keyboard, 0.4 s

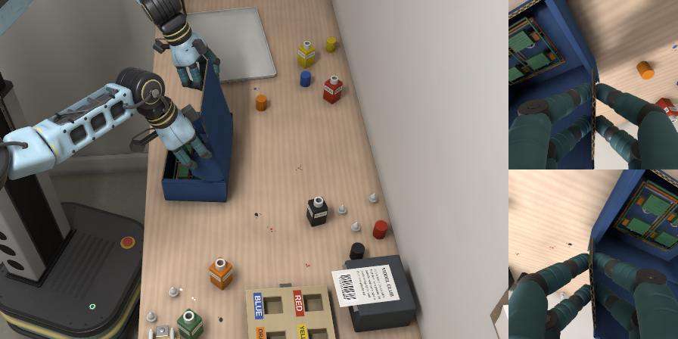R -114 922 810, 40 91 6, -37 10 92, 0, tips 18 -8 130, 19 6 130, -19 8 131, -19 -6 131. L -106 922 1033, 39 92 -9, 44 -10 89, 0, tips 19 7 130, 19 -6 130, -19 -7 130, -19 7 130. Base. Camera 1903, 0 77 64, 100 0 0

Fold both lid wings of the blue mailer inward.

R> a8 f4 w10 i5 e15 l4 index 0 1 1 L> a8 f4 s9 k5 q15 l4
